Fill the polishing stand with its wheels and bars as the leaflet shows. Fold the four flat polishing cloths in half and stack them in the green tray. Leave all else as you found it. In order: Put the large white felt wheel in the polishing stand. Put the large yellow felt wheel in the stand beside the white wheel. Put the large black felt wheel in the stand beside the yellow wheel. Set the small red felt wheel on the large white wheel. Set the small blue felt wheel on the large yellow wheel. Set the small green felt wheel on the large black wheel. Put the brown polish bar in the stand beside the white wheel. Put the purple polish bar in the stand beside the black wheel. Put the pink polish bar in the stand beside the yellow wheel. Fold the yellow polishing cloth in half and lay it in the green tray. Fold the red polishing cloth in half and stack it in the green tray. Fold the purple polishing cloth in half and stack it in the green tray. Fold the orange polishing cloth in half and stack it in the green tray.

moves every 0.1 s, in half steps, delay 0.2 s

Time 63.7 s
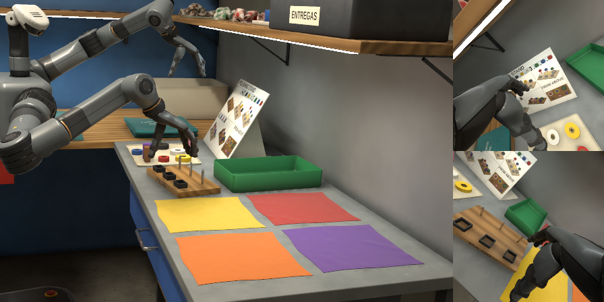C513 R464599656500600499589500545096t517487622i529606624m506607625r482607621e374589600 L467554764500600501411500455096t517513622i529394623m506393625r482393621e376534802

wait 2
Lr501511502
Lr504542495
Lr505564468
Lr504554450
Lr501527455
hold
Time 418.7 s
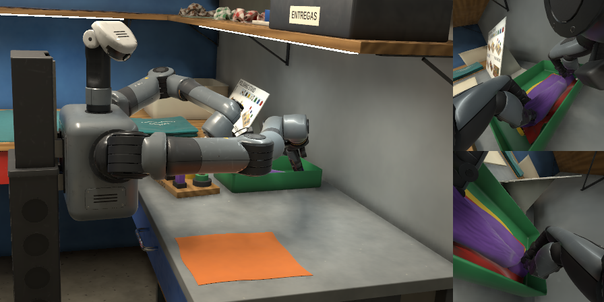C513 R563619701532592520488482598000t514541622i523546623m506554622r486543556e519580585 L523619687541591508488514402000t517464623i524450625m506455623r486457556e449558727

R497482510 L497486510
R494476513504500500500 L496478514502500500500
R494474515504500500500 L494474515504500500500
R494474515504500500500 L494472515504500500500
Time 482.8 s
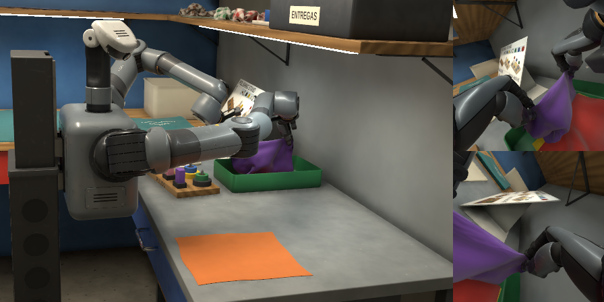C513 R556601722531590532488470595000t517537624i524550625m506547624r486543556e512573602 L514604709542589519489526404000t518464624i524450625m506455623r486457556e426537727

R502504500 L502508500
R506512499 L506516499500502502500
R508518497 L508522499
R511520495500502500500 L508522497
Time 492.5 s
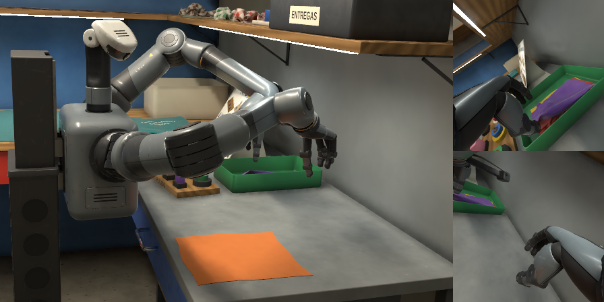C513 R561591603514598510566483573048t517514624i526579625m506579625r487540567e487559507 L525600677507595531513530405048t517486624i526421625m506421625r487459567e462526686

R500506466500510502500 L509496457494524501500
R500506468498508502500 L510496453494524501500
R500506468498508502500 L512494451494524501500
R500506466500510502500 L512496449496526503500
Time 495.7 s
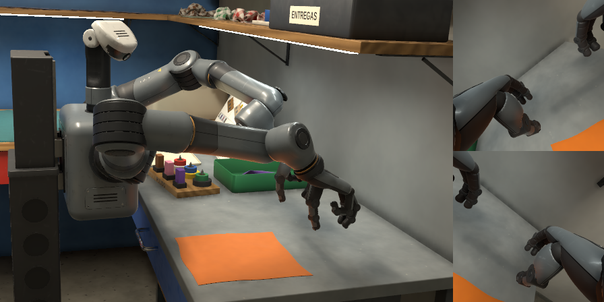C513 R561607548506600502595493529048t517514624i526579625m506579625r487540567e455548499 L547607594506600502405506470048t517486624i526421625m506421625r487459567e475540661

hold
hold
L496498518500498500500t500496500i500503500m500503500
L491498539t500494500i499506500m500505500
L486496563500496500500m500505500
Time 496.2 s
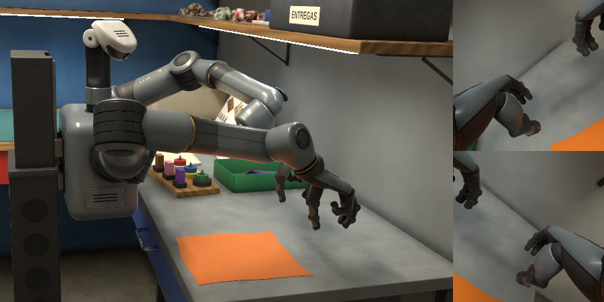C513 R561607548506600502595493529048t517514624i526579625m506579625r487540567e455548499 L547607594506600502405506471048t517486624i526421625m506421625r487459567e475540660

L483496578500496500500t500495500i499506500m500505500
L482494584500496500500t500496500i500505500m500505500
L480494584500496500500t500495500m500505500e474476567
L480496584500494502500t500492498i500505499m500504499r500500499e470478565
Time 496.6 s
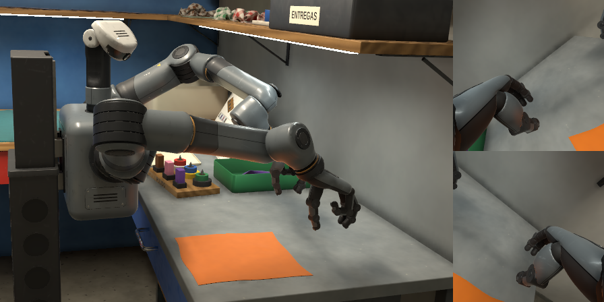C513 R561607549506600502595493529048t517514624i526579625m506579625r487540567e455548499 L544606608506600502405506468035t517480624i526428625m506427625r487459567e473536671

L482494584500494502500t500498500i500501500m500501500r500501500
L482496584
L482496584500496500500i500498500r500500501
L482496584502494500500t500501500
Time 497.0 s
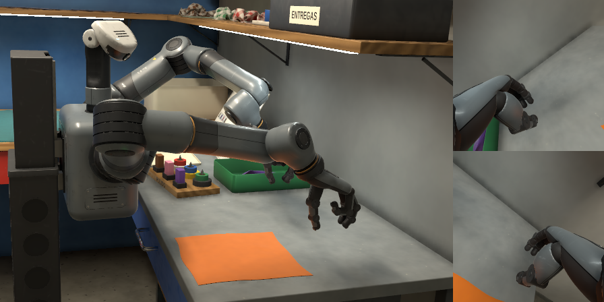C513 R561607548506600502595493529048t517514624i526579625m506579625r487540567e455549499 L540605624506600501407506465025t517473623i525433624m506431624r487460566e467532686

L480496584502494502500
L482494584500496502500
L482494586500496500500e451498557
L482496586502494500500
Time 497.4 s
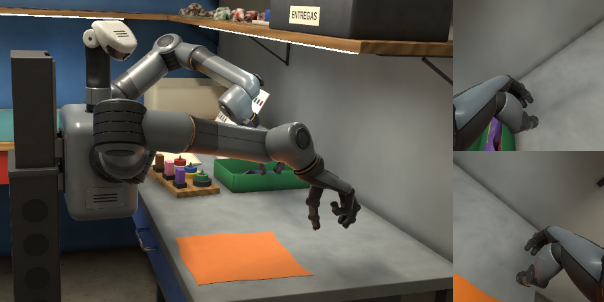C513 R561607548506600502595493529048t517514624i526579625m506579625r487540567e455549499 L535604645505600502408506461028t517476624i526431625m506431625r487460567e458531700

L482498584
L482500584500496502500
L482500584500496500500
L482502584500494500500
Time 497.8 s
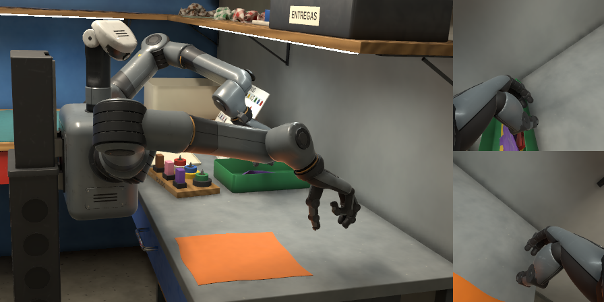C513 R561607548506600502595493529048t517514624i526579625m506579625r487540567e455548499 L531604664505600502409506459029t517476624i526431625m506431625r487460567e447531713

L480502584e443514538
L482502584500496500500
L482504584502496500500
L482508584502496500500
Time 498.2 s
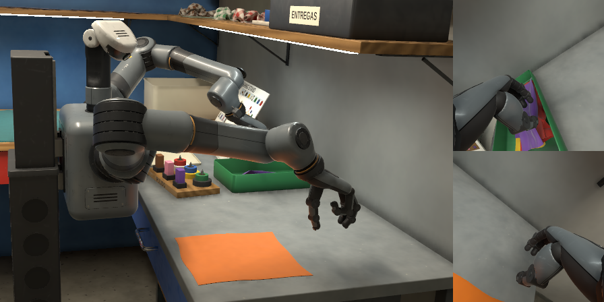C513 R561607549506600502595493529048t517514624i526579625m506579625r487540567e455548499 L526604682505600502411505456029t517476624i526431625m506431625r487460567e435535723

L482514582500496500500
L483530575500496500500
L486546563500496500500
L491560543
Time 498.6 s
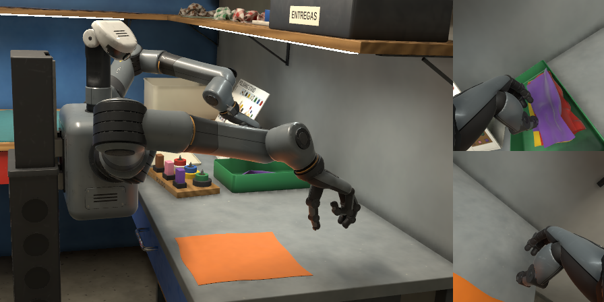C513 R561607549506600502595493529048t517514624i526579625m506579625r487540567e455548499 L522607700505600502412506453029t517476624i526431625m506431625r487460567e422541730

L495562524e504508502
L497550510e510502499
L500534502e512504499
L500518500
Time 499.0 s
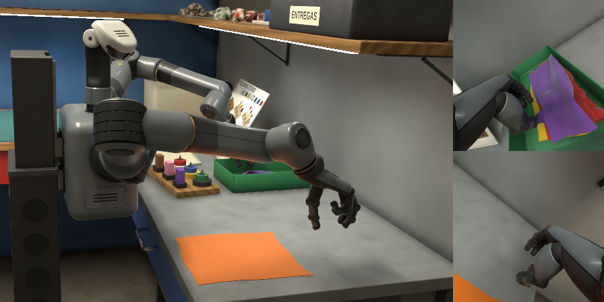C513 R561607549506600502595493529048t517514624i526579625m506579625r487540567e455548499 L520619708505600502413505452029t517476624i526431625m506431625r487460567e419545732

hold
hold
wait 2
L502506498502498502500
L504512498
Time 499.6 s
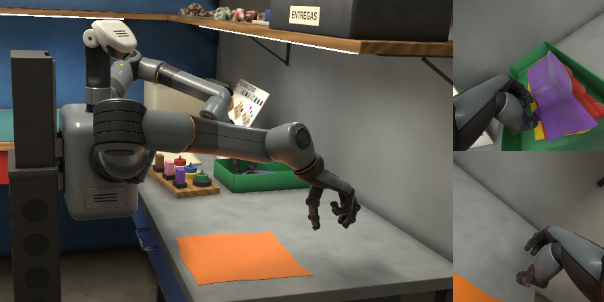C513 R561607548506600502595493529048t517514624i526579625m506579625r487540567e455548499 L520622708505600502413506452029t517476624i526431625m506431625r487460567e420545732

L504514498
L502510498
L500506498
L500504500
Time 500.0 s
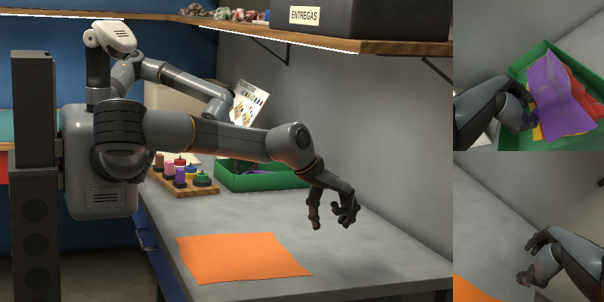C513 R561607548506600502595493529048t517514624i526579625m506579625r487540567e455548499 L521624708504600503413505451029t517476624i526431625m506431625r487460567e423545732

hold
hold
L500500500
hold
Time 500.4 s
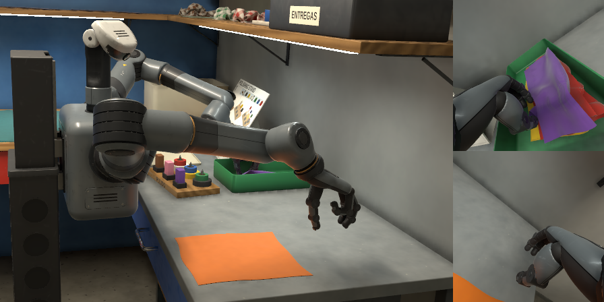C513 R561607549506600502595493529048t517514624i526579625m506579625r487540567e455548499 L521625708504600503413505451029t517476624i526431625m506431625r487460567e423545732

Lt500497500i500502500m500503500
Lt500495500i500504500m500505500
Lt500495500i500504500m500505500
Lt500496500i500505500m500505500
Lt500496500i500505500m500505500
Lt500496500i500505500m500505500
Lt500496500i500505500m500505500
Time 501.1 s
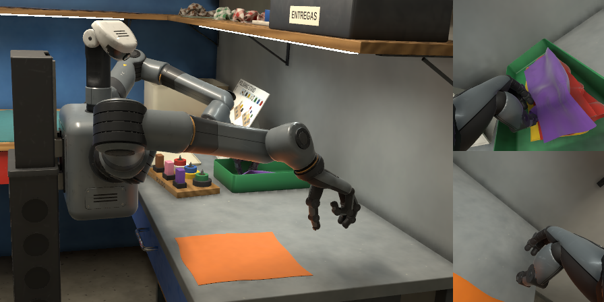C513 R561607549506600502595493529048t517514624i526579625m506579625r487540567e455548499 L521625708504600503413505451019t517471624i525435625m506436625r487460567e423545732

Lt500496500i500505500m500505500
Lt500496500i500505500m500505500
Lt500496500i500505500m500505500
Lt500495500i500505500m500505500
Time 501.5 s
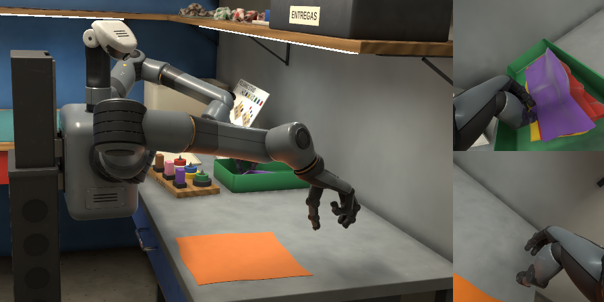C513 R561607549506600502595493529048t517514624i526579625m506579625r487540567e455548499 L521625708504600503413505451008t517466624i525441625m506442625r487460567e423545732

Lt500495500i499505500m500506500
Lt500495500i499506500m500506500
Lt500495500i499506499
Lt500493499
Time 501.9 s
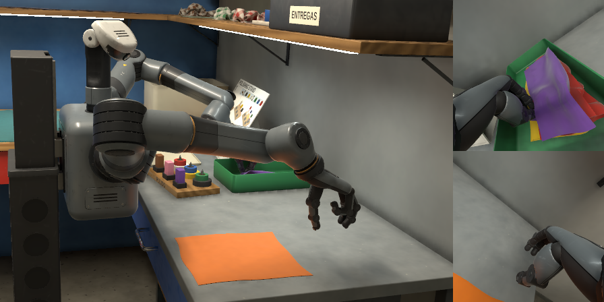C513 R561607549506600502595493529048t517514624i526579625m506579625r487540567e455548499 L521625708504600503413505451000t517462624i524446625m506448625r487460567e423545732

Lt500492499i500504499
Lt502484494i499510496m500507496r500500498
Lt504473488i499516493m500513492r500500497
Lt506464481i498522490m500517489
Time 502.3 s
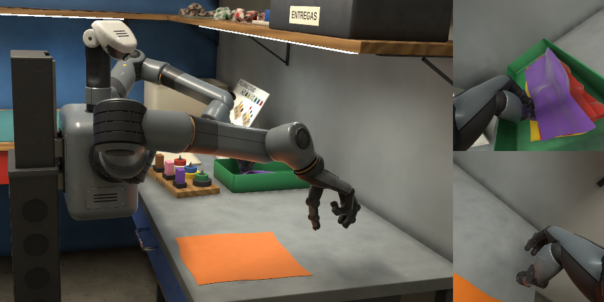C513 R561607549506600502595493529048t517514624i526579625m506579625r487540567e455548499 L521625708504600503413505451000t516461625i524447626m506451625r487460567e423545732

Lt506465482r500500497
Lm500514491r500500497
Lt505469484r500500497
Lr500500497
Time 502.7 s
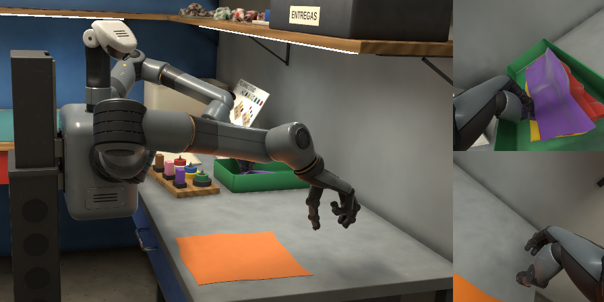C513 R561607549506600502595493529048t517514624i526579625m506579625r487540567e455548499 L521625708504600503413505451000t516458624i524447626m506454624r487460564e423545732

Lr500500497
hold
Li498519491r500499497
hold
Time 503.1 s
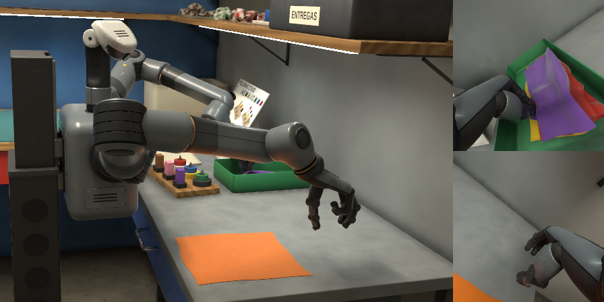C513 R561607549506600502595493529048t517514624i526579625m506579625r487540567e455548499 L521625708504600503413505451000t516456623i524449625m506454624r487460560e423545732

hold
Lr500499499
Lr500499499
Lr500499499
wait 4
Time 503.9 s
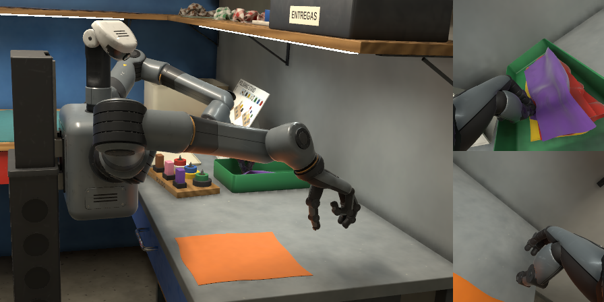C513 R561607549506600502595493529048t517514624i526579625m506579625r487540567e455548499 L521625708504600503413505451000t516456623i524449625m506454624r486457556e423545732

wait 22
L496494500501502508500
L494488499504504517500
L490486499507504523500
L484490498509504527500
L482494496510504531500
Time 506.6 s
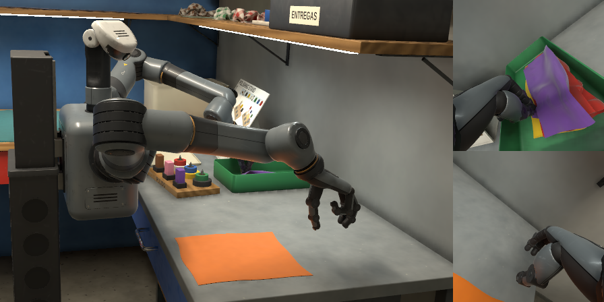C513 R561607549506600502595493529048t517514624i526579625m506579625r487540567e455548499 L520624708496600505412499453000t516456623i524449625m506454624r486457556e424545731

L482500496512506532500
L487508494511506529500
L493510495509506525500
L500510500506504515500t501502501i500499500m500495501r500500502
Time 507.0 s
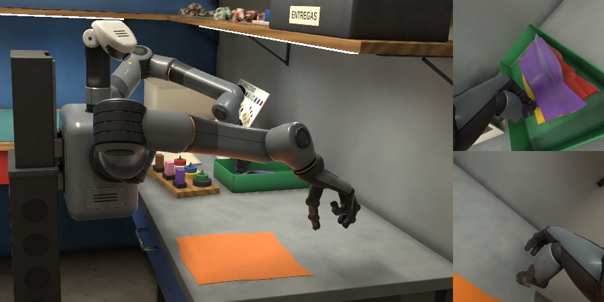C513 R561607549506600502595493529048t517514624i526579625m506579625r487540567e455548499 L515623707474596513412482455000t516456623i524449625m506454624r486457556e430542729

L508506503t501503500r500501505
L514504504i500499500m500495501r500502507
L516502504500500500500t500500499m500498500r500502507
L514502504t501498499i500502499m500500499r500501504
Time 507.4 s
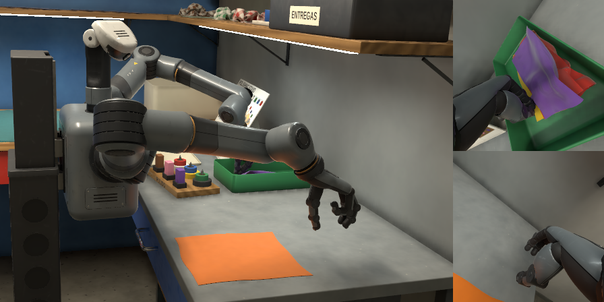C513 R561607549506600502595493529048t517514624i526579625m506579625r487540567e455548499 L516625708465592517413476456000t516458624i524447625m506450625r487458559e436542727

L510502503t501490497i499508498m500508498r500500501
L504504500t503479492i499514495m500513495r500499498
L502504500t505469485i498520492m500518491r500500497
Lt505468484i498520491m500517490r500500497
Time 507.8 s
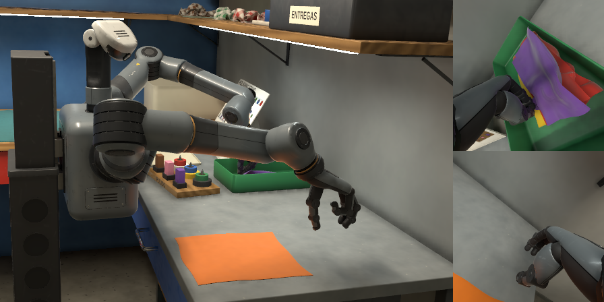C513 R561607548506600502595493529048t517514624i526579625m506579625r487540567e455548499 L518625708465592517413475456000t516458623i524448625m506450625r487459564e438543726

Lr500500497
Lr500500497
hold
Lr500499497
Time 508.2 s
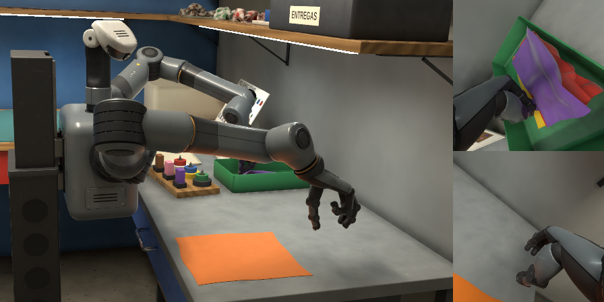C513 R561607549506600502595493529048t517514624i526579625m506579625r487540567e455548499 L518626708465592517413476456000t516456623i524450625m506453624r487459560e439543726

hold
hold
Lr500499499
hold
hold
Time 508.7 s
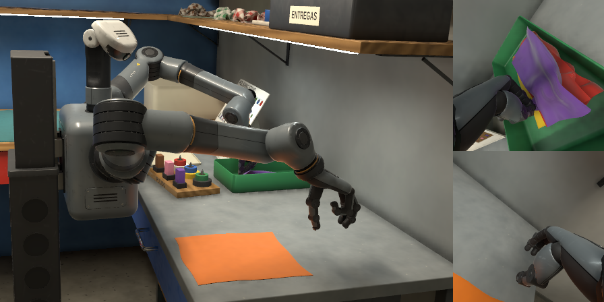C513 R561607549506600502595493529048t517514624i526579625m506579625r487540567e455548499 L518626708465592517413476456000t516456623i524450625m506453625r487458557e438543726

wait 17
L502502502
hold
L502502502
hold
hold
hold
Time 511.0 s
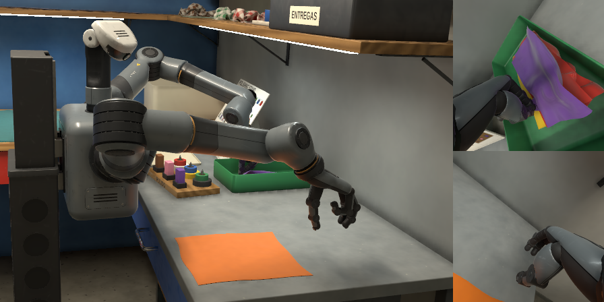C513 R561607549506600502595493529048t517514624i526579625m506579625r487540567e455548499 L519626709465592517413476456000t516456623i524450625m506453625r486457557e439543726

hold
L500500500500498498500
L502502498
hold
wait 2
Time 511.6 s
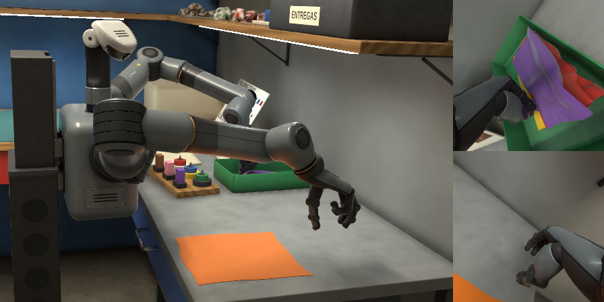C513 R561607549506600502595493529048t517514624i526579625m506579625r487540567e455548499 L519626709466592517414476456000t516456623i524450625m506453625r486457557e439543726

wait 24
L496502500500500502500
L494502499
L492502499
L490500497
L488500497
L488502497
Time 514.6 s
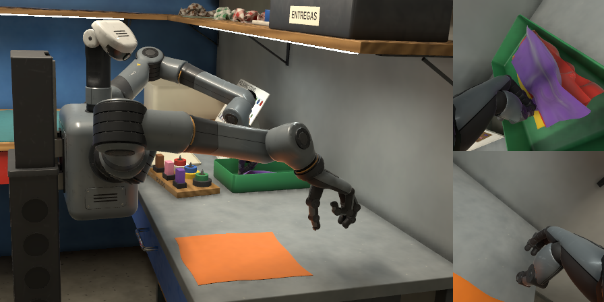C513 R561607548506600502595493529048t517514624i526579625m506579625r487540567e455548499 L518626708465592517414476456000t516456623i524450625m506453625r486457557e439543726

L488502497
L488500497
L488500497
L488502499
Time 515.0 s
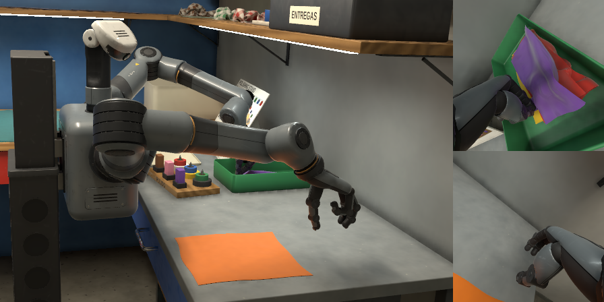C513 R561607548506600502595493529048t517514624i526579625m506579625r487540567e455548499 L516626707465592517414476456000t516456623i524450625m506453625r486457557e437543727

L488502499e492492499
L488500497
L488500497
L488500497
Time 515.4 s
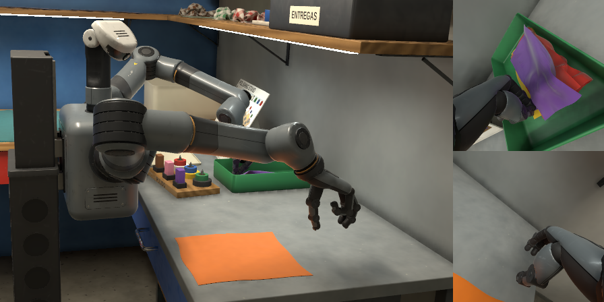C513 R561607549506600502595493529048t517514624i526579625m506579625r487540567e455548499 L513627707465592517414476456000t516456623i524450625m506453625r486457557e435542727

L488500497
L490500497
L492500497
L494500499
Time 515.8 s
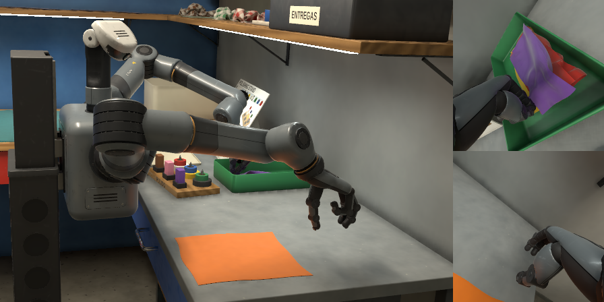C513 R561607549506600502595493529048t517514624i526579625m506579625r487540567e455548499 L511626706465592517414476456000t516456623i524450625m506453625r486457557e434542727

L496500500
hold
hold
hold
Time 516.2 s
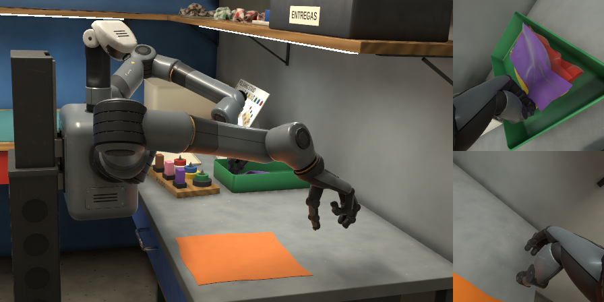C513 R561607549506600502595493529048t517514624i526579625m506579625r487540567e455548499 L509627706465592517414476456000t516456623i524450625m506453625r486457557e433542728

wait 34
L504482500498502498500t506470485i499518492m500514491
L506460497499502494500t504483492i499507497m500503496r500501502
L511436491495500487500t502508500i501487501m500482502r500502506
L514422482494500481500t501524501i503473500m500469502r500501506
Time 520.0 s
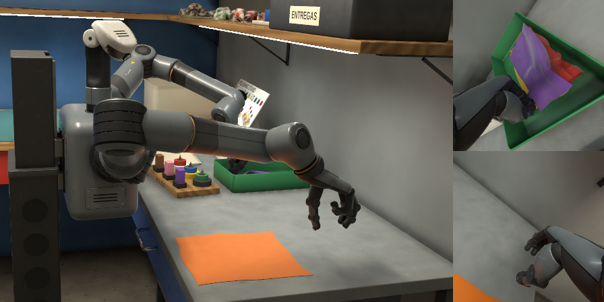C513 R561607549506600502595493529048t517514624i526579625m506579625r487540567e455548499 L510625706466592517413476456000t516456623i524450625m506453625r486457557e432541728

L518420468494502481500t501528501i502474499m500473500r500501506
L522430454494504481500t500524501m500483499r500501505
L526452437494504485500i501492499m500494498e512478483
L525474422493504489500e531474476
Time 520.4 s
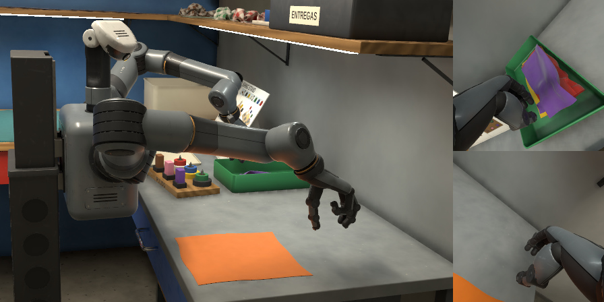C513 R561607549506600502595493529048t517514624i526579625m506579625r487540567e455548499 L513610701477596514411485458029t517473624i526429625m506427626r487459563e427539728

L524488416495504491500i500499500m500499500
L522494414497504492500
L522498414497504494500
L524498414497504494500
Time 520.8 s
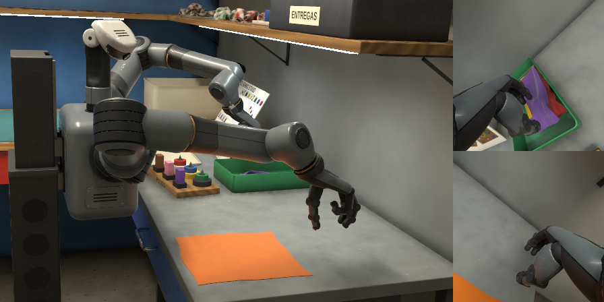C513 R561607548506600502595493529048t517514624i526579625m506579625r487540567e455548499 L519603686487599510408492461048t517485624i526421624m506422624r487460566e432534723

L524500414497502494500e550482454
L524498414497504494500e546484451
L522498414497504494500e546488451
L522498414495504491500e544490451
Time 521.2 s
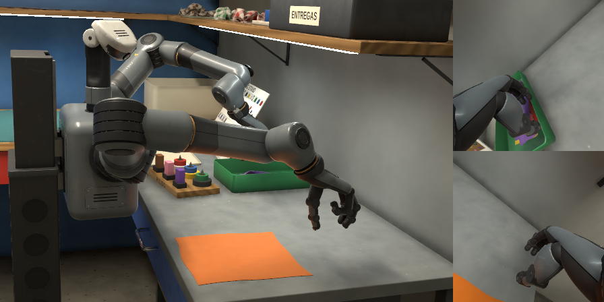C513 R561607549506600502595493529048t517514624i526579625m506579625r487540567e455548499 L525602667492599509407496463048t517486624i526421625m506421625r487460566e444531715

L522498414495504491500
L522500414497504494500
L522502414497504494500
L522502414497504494500
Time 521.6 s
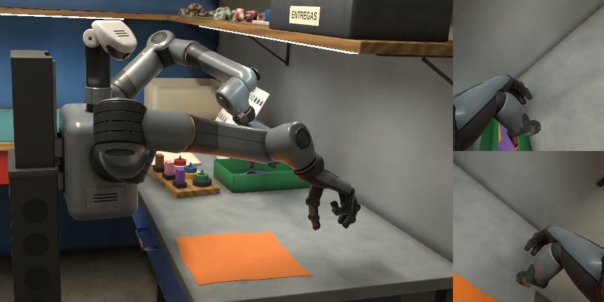C513 R561607549506600502595493529048t517514624i526579625m506579625r487540567e455548499 L531602648498600506406500466048t517486624i526421625m506421625r487460566e454529703

L522504414
L522506416497502496500
L522510416e530508431
L522510414498502496500
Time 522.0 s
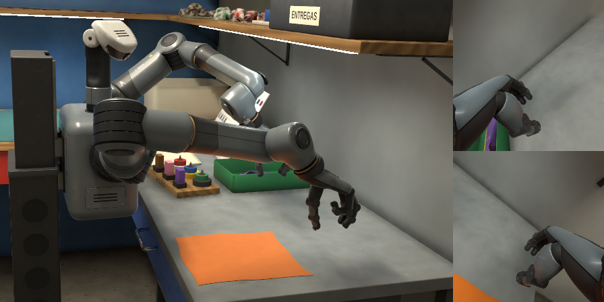C513 R561607549506600502595493529048t517514624i526579625m506579625r487540567e455548499 L536602629501600505405503468048t517486624i526421625m506421625r487460566e463529690

L522510414498504496500
L522510416
L521512424496502498500
L518510432
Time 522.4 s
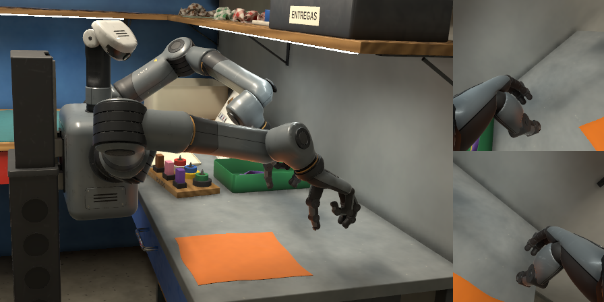C513 R561607548506600502595493529048t517514624i526579625m506579625r487540567e455548499 L542605610504600504405505470048t517486624i526421625m506421625r487460566e470532674

L512506447498502498500
L508504465
L504502484
L502500496
